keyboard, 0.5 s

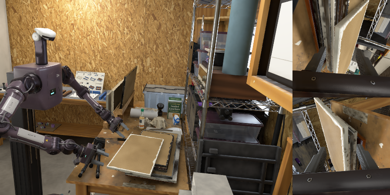R -199 706 1183, 91 40 14, -41 91 9, 60. L -112 705 1555, 75 40 -53, 41 -91 -9, 60. Base. Camera 861, 1 27 96, 100 -6 0

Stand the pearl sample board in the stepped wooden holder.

R> d47 f20 w10 i1 e1 L> d38 f20 s26
